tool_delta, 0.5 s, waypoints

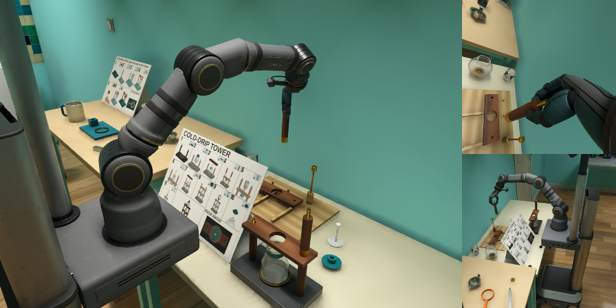R 173 347 1005, -1 100 1, 4 -1 100, 15, tips 12 25 104, 18 53 105, 4 51 105. Base. Camera 708, -1 44 90, 100 1 0

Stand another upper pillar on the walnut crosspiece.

R544399429500501460486t502514496i499490497m500497499 B500500500
